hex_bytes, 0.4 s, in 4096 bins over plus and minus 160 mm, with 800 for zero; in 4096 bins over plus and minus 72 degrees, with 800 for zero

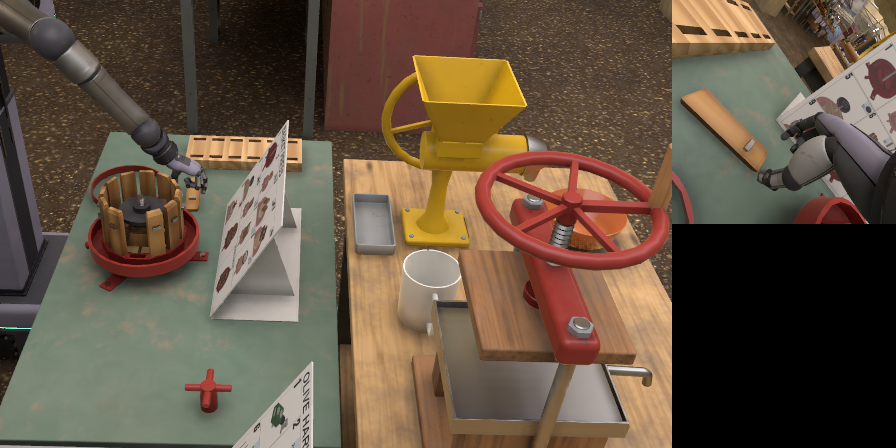R -295 1166 1649, 0 100 0, 100 0 8, 33, tips 13 8 104, 13 71 105, 5 37 62, -9 34 56. Base. Camera 1225, 4 60 80, 100 -6 0

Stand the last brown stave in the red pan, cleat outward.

8237FD857800800800966800800800800800800800800800800800800800800800
